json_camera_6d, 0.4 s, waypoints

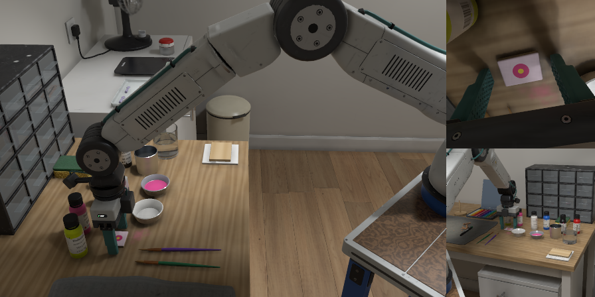R -228 189 906, 0 84 54, 5 -54 84, 67. Camera 1407, 0 -85 -53
{"arm": {"position": [-0.228, 0.189, 0.906], "rotation": [-0.999, -0.021, 0.040, 0.045, -0.537, 0.842], "gripper": 0.067}}

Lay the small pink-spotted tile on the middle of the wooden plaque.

{"arm": {"position": [-0.228, 0.189, 0.906], "rotation": [-0.999, -0.021, 0.040, 0.045, -0.537, 0.842], "gripper": 0.035}}
